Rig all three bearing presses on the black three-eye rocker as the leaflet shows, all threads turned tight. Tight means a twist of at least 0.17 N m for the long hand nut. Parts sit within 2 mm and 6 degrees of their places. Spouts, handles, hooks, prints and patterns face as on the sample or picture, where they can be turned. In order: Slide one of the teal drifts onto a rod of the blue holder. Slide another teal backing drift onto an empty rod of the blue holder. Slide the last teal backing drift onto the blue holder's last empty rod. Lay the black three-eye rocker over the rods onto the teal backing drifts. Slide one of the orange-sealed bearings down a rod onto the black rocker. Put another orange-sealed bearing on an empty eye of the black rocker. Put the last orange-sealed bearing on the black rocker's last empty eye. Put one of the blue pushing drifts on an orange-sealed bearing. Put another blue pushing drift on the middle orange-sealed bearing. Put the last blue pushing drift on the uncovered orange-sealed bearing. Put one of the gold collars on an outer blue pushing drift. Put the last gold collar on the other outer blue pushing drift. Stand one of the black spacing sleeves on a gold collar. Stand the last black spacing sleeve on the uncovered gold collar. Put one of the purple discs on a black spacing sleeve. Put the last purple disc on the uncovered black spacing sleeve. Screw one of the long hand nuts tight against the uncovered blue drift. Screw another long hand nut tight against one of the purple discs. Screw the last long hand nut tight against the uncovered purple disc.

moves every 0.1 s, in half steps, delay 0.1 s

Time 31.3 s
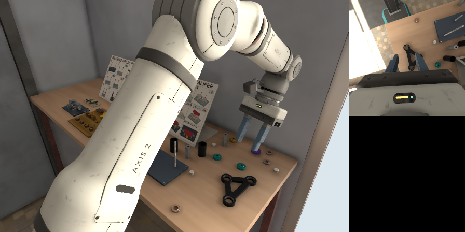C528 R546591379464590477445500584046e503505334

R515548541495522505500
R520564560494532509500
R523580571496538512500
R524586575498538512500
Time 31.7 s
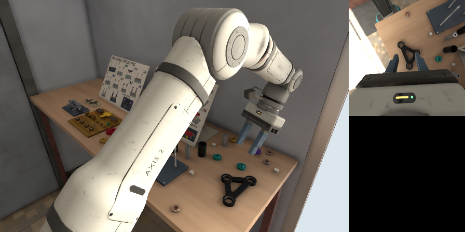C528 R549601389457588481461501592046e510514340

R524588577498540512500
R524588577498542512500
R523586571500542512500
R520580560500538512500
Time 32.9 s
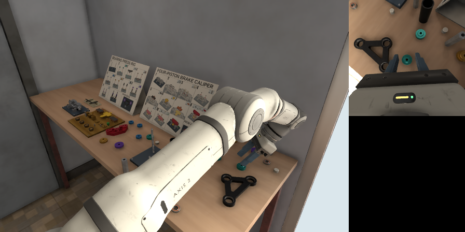C528 R557631412440580503506501600046e527552353

R502538498
R502530498502500500495
R500516498
R498506498
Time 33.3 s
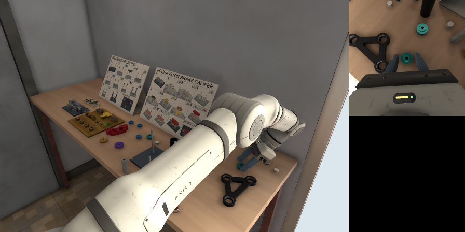C528 R557638412439580504506500600046e528555354

hold
R500500500500500500495
hold
R500498500500500500495
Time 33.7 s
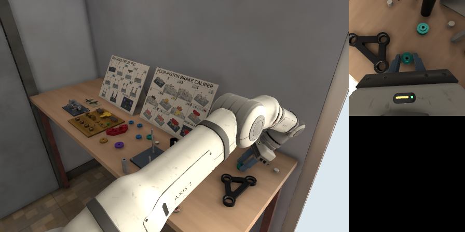C528 R557639412439579504506500600036e528555354

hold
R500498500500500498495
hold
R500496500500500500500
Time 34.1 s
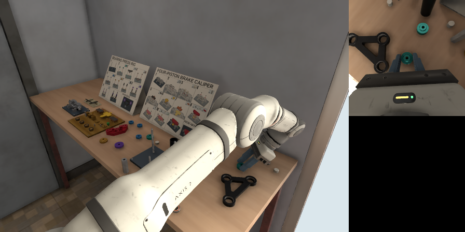C528 R557638412440580504506500600033e528555354

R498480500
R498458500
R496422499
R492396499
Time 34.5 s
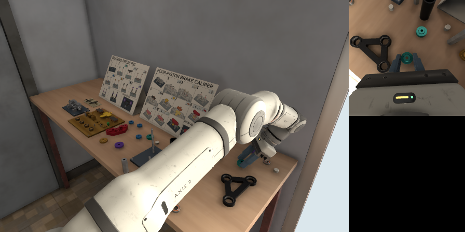C528 R557633412440580504506500600033e527553353

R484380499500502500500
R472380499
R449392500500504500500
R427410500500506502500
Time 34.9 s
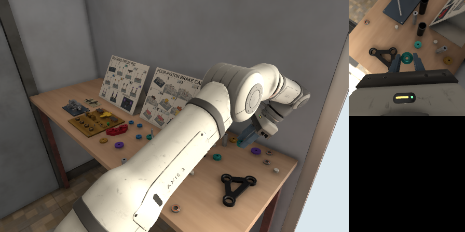C528 R552609412440580505507500600033e522538350

R403438500500508502500
R386462501500508500500
R376480502498508500500
R374488501500510500500
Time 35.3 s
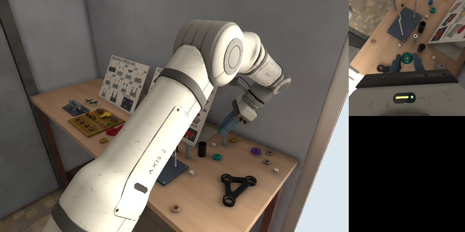C528 R532598412441580508513500599032e510518345

R374498501500510500500
R376504500500510500500
R384514501500510502500
R401524500500508502500
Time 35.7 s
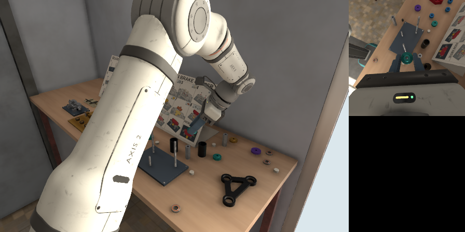C528 R506598412441580512520500598032e495505341

R435534501
R467536501500502500500
R490524500
hold
